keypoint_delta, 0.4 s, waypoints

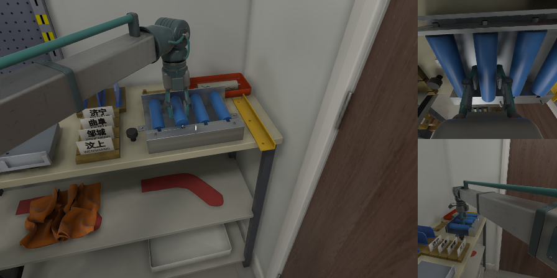R -85 480 691, 2 100 -8, 97 0 24, 34. Base. Camera 522, 1 65 76, 100 -1 0

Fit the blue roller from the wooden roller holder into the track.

R502506490503500522488500518 B500500500
